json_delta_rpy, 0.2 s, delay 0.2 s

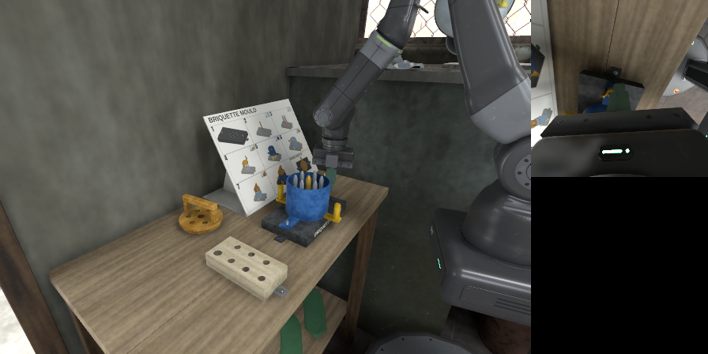R 442 -143 58, 0 0 -100, -100 -8 0, 0. Camera 332 614 418, 36 -84 -41, -92 -39 0

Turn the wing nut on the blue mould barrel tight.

{"arm": {"position": {"x": 19.0, "y": 10.7, "z": 0.5}}}
